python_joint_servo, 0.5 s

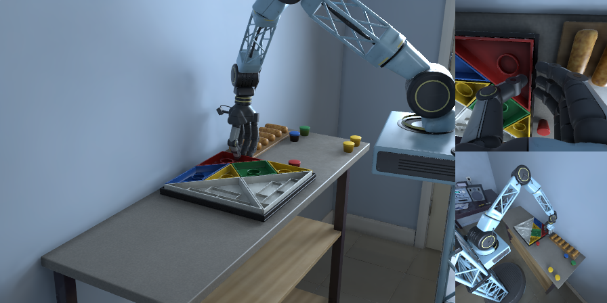R joints -8 50 -32 106 48 40 46, 687 -156 48, 2 8 -100, -18 -98 -8, 15, tips 0 -20 175, 30 17 178, 0 19 178, -30 16 178. Torso joints 596. Camera -6 1749 805, 34 -87 -35, -93 -36 0
arm.servo_j([-0.141, 0.865, -0.559, 1.845, 0.834, 0.703, 0.811])
arm.gripper.move(0.015)
arm.move_thumb(0.000, -0.020, 0.175)
arm.move_index(0.030, 0.017, 0.178)
arm.move_middle(0.000, 0.019, 0.178)
arm.move_ring(-0.030, 0.016, 0.178)
torso.move(0.596)

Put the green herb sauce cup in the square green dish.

arm.servo_j([-0.158, 0.832, -0.583, 1.848, 0.805, 0.732, 0.835])
arm.gripper.move(0.013)
arm.move_thumb(0.000, -0.019, 0.175)
arm.move_middle(0.000, 0.017, 0.178)
